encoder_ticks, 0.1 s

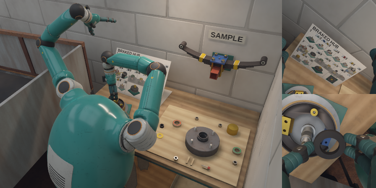R joints 129 8 -74 83 -65 93 46, 274 174 180, -9 -12 -99, -54 -83 15, 44, tips 0 -31 145, 12 30 147, -12 31 147. L joints 143 99 -64 116 -90 106 2, 410 352 508, 76 21 -61, 54 -72 43, 126, tips 0 75 145, 12 -74 147, -12 -74 147. Torso joints 449. Base. Camera -410 -679 1010, 58 54 -61, 66 -75 -4
3519,2135,1201,2988,1310,3103,2569,44,0,-31,145,12,30,147,-12,31,147,3675,3171,1317,3367,1022,3253,2067,126,0,75,145,12,-74,147,-12,-74,147,449,0,0,2048

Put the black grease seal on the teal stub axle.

3526,2127,1216,2987,1279,3084,2507,30,0,-23,143,12,25,146,-12,24,146,3675,3171,1317,3367,1022,3253,2067,126,0,75,145,12,-74,147,-12,-74,147,449,0,0,2048
